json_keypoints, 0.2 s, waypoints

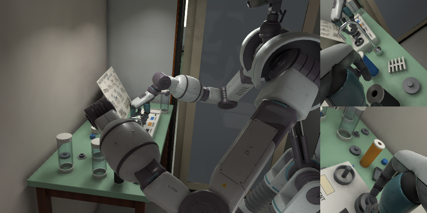R 627 -254 84, 4 1 -100, 87 50 4, 7, tips 21 39 153, 24 77 155, 9 55 79. L 601 158 114, 0 0 -100, 1 100 0, 30, tips 24 -23 135, 24 -93 137, 9 -54 93. Base. Camera 315 1028 663, 15 -93 -34, -98 -18 6
{"right": {"points": [622.9, -255.0, 204.2, 615.4, -260.6, 83.8, 638.8, -247.1, 84.7], "thumb": [21.3, 38.7, 152.8], "index": [23.5, 76.8, 154.7], "middle": [9.1, 55.5, 78.7]}, "left": {"points": [601.0, 158.0, 234.3, 601.6, 183.2, 114.3, 601.3, 132.8, 114.3], "thumb": [24.1, -22.9, 135.4], "index": [24.0, -93.5, 136.9], "middle": [8.8, -53.9, 92.5]}, "base": [0.0, 0.0, 0.000]}

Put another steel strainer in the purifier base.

{"right": {"points": [622.7, -254.9, 196.7, 618.5, -258.8, 76.4, 635.8, -248.8, 77.1], "thumb": [22.5, 50.4, 149.8], "index": [25.7, 63.1, 150.6], "middle": [9.1, 54.8, 79.2]}, "left": {"points": [600.8, 158.1, 234.5, 601.4, 183.5, 114.5, 601.1, 132.6, 114.5], "thumb": [23.4, -22.1, 135.0], "index": [23.8, -93.6, 136.7], "middle": [8.8, -54.4, 91.9]}, "base": [-0.1, -0.2, 0.000]}
